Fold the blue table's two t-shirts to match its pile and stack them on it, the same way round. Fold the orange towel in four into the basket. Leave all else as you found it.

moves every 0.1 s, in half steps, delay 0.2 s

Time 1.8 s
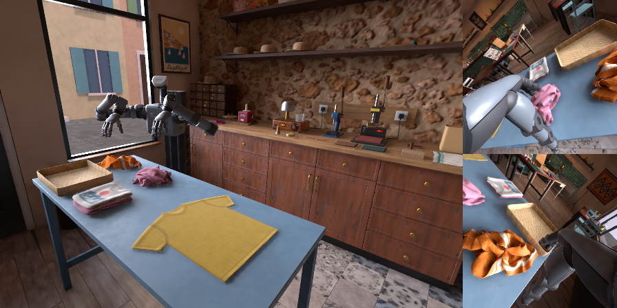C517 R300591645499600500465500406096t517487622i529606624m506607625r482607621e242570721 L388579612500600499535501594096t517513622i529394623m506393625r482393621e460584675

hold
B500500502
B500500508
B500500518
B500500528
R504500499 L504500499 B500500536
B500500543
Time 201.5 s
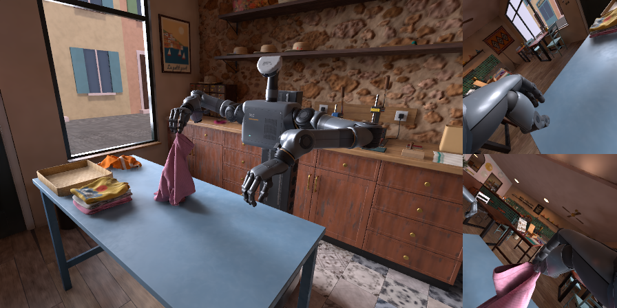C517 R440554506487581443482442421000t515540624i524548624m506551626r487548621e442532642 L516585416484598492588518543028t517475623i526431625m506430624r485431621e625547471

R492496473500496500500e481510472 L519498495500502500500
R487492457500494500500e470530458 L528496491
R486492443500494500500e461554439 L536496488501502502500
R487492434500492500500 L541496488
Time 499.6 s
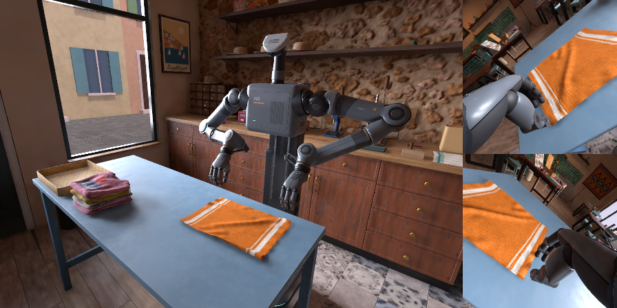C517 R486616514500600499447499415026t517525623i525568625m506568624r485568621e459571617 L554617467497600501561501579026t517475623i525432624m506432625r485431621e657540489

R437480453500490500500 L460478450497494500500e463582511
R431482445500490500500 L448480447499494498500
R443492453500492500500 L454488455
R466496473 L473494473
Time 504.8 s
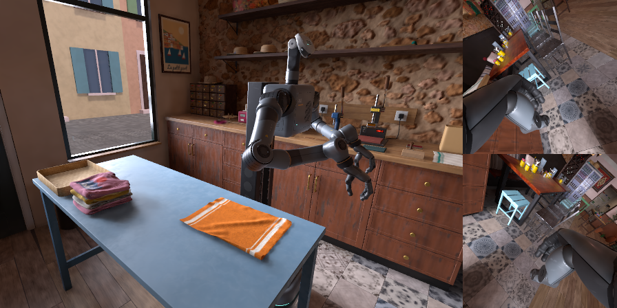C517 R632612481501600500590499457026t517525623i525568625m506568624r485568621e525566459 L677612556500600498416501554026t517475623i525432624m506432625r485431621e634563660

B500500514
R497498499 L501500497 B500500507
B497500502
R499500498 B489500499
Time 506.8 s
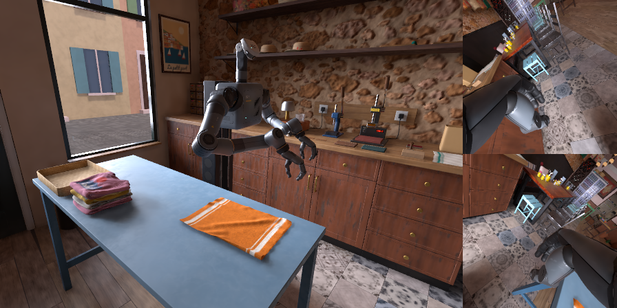C517 R572612527502600500593498462026t517525623i525568625m506568624r485568621e466566499 L613612605501600498413502548026t517475623i525432624m506432625r485431621e566563705

B500500486
B501500471
R497500499500502500500 L497498499 B501500457
B500500446
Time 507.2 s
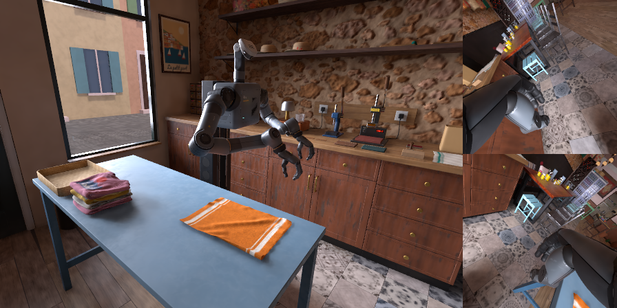C517 R569612524501600500591499459026t517525623i525568625m506568624r485568621e462566500 L613612600500600498414501552026t517475623i525432624m506432625r485431621e569563703

R496500498 L498498497500502500500 B499500437
B500500431
B500500427
B500500426
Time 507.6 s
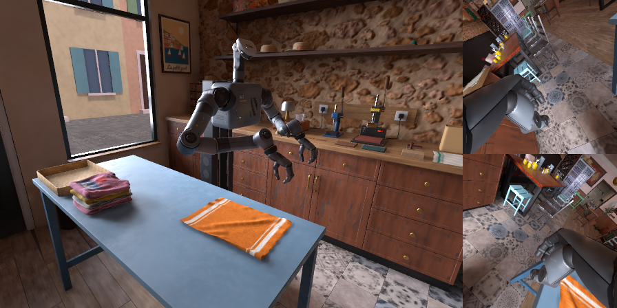C517 R551612513501600500582499442026t517525623i525568625m506568624r485568621e441566509 L609612579500600498426501567026t517475623i525432624m506432625r485431621e584563688

B500500427
B500500431
B500500438
B500500448
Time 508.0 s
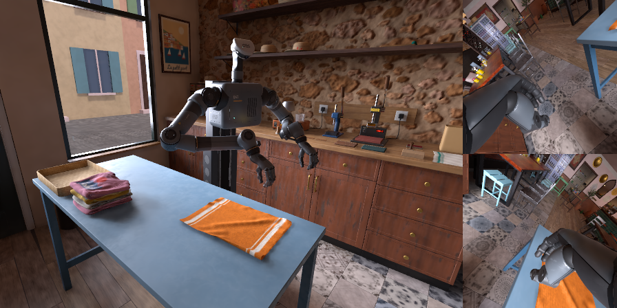C517 R528612503501600499567499426026t517525623i525568625m506568624r485568621e420566523 L599612555500600498442501582026t517475623i525432624m506432625r485431621e599563667

B500500460
R502500501 B500500473
L501500503 B500500486
R504498502 L503500503
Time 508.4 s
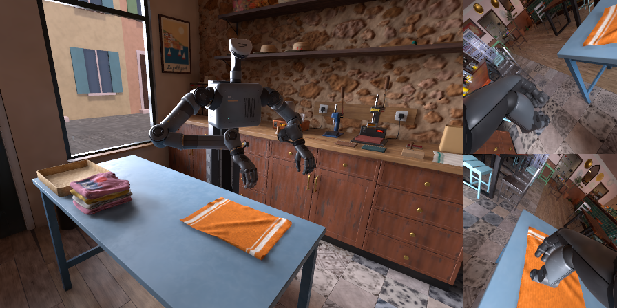C517 R514612500501600499557499418026t517525623i525568625m506568624r485568621e409566534 L591612543500600498453501588026t517475623i525432624m506432625r485431621e605563653

hold
R502500501
hold
hold
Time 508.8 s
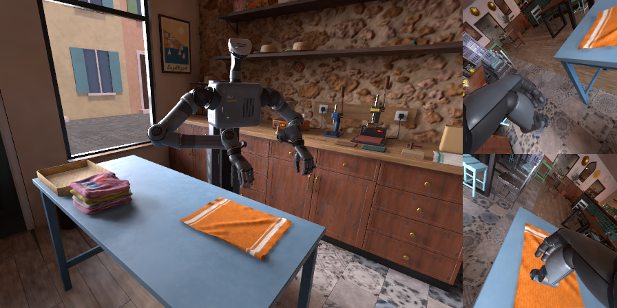C517 R513612500501600499556499417026t517525623i525568625m506568624r485568621e409566535 L590612542499600498454501589026t517475623i525432624m506432625r485431621e605563652

R499500497t500499500i500501500m500501500r500501500 L496500498t500501500i500499500m500499500r500499500
R496500485500498500500t500493500i501507500m500507500r499507500 L483500488500498500500t500507500i501493500m500493500r499494500
R490500469500494500500 L465500476500496500500r499493500
R484502452500490500500 L443500460500494500500
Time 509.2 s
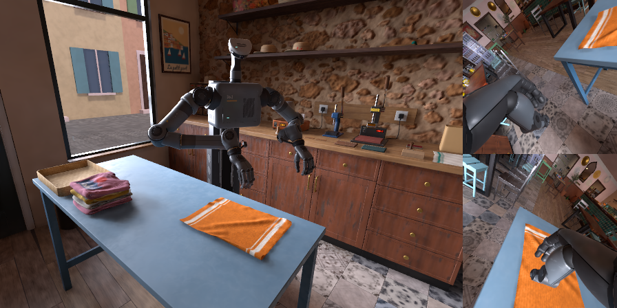C517 R513612499501600499557499418030t517524623i526570625m506570624r485570621e409566534 L589612541499600498454501589030t517476624i526430624m506430625r485430621e605564651

R477504438500486500500 L426500445502492501500r500498500
R475504432500486500500 L419502440502490501500
R476504430498486499500 L419502440500490500500
R477508433498486499500 L420504443500490500500e459546405
